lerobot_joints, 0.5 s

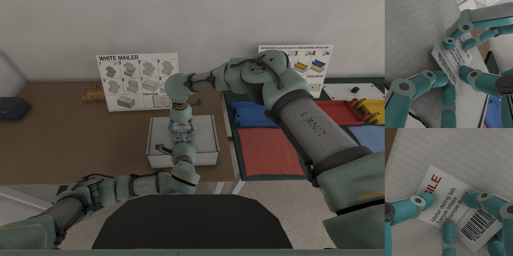R joints 90 -5 -124 62 125 -70 -100, 553 44 134, 3 0 -100, -100 -5 -3, 42, tips 0 -29 146, 25 15 147, -25 15 147. L joints 33 18 -79 117 17 -120 -60, 478 38 143, 86 5 -50, 50 4 87, 12, tips 0 22 147, 9 -5 146, -8 -5 146. Torso joints 493. Base. Head 0 52. Camera 102 1 721, 61 0 -79, 0 -100 0
{"right_j1.pos": 90.2, "right_j2.pos": -4.9, "right_j3.pos": -124.0, "right_j4.pos": 62.1, "right_j5.pos": 125.0, "right_j6.pos": -70.1, "right_j7.pos": -100.2, "right_grip.pos": 29, "right_thumb_x.pos": 0.0, "right_thumb_y.pos": -28.7, "right_thumb_z.pos": 146.3, "right_index_x.pos": 25.1, "right_index_y.pos": 14.6, "right_index_z.pos": 146.6, "right_middle_x.pos": -25.0, "right_middle_y.pos": 14.6, "right_middle_z.pos": 146.6, "left_j1.pos": 33.1, "left_j2.pos": 17.6, "left_j3.pos": -79.4, "left_j4.pos": 117.2, "left_j5.pos": 17.0, "left_j6.pos": -120.5, "left_j7.pos": -59.8, "left_grip.pos": 9, "left_thumb_x.pos": 0.0, "left_thumb_y.pos": 22.3, "left_thumb_z.pos": 147.0, "left_index_x.pos": 8.9, "left_index_y.pos": -5.2, "left_index_z.pos": 146.1, "left_middle_x.pos": -8.2, "left_middle_y.pos": -5.4, "left_middle_z.pos": 145.8, "t1.pos": 493.2, "forward.pos": 0.0, "left.pos": 0.0, "turn_left.pos": 0.0, "pan.pos": -0.1, "tilt.pos": 52.0}

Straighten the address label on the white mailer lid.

{"right_j1.pos": 90.1, "right_j2.pos": -5.0, "right_j3.pos": -124.1, "right_j4.pos": 62.0, "right_j5.pos": 125.0, "right_j6.pos": -70.1, "right_j7.pos": -100.2, "right_grip.pos": 30, "right_thumb_x.pos": 0.0, "right_thumb_y.pos": -28.8, "right_thumb_z.pos": 146.3, "right_index_x.pos": 25.6, "right_index_y.pos": 14.7, "right_index_z.pos": 146.5, "right_middle_x.pos": -27.0, "right_middle_y.pos": 15.4, "right_middle_z.pos": 146.7, "left_j1.pos": 30.6, "left_j2.pos": 17.3, "left_j3.pos": -79.3, "left_j4.pos": 119.7, "left_j5.pos": 16.1, "left_j6.pos": -123.4, "left_j7.pos": -59.5, "left_grip.pos": 9, "left_thumb_x.pos": 0.0, "left_thumb_y.pos": 22.4, "left_thumb_z.pos": 147.0, "left_index_x.pos": 9.0, "left_index_y.pos": -5.0, "left_index_z.pos": 146.0, "left_middle_x.pos": -7.8, "left_middle_y.pos": -5.0, "left_middle_z.pos": 145.6, "t1.pos": 493.1, "forward.pos": 0.1, "left.pos": 0.1, "turn_left.pos": 0.0, "pan.pos": 0.0, "tilt.pos": 51.9}
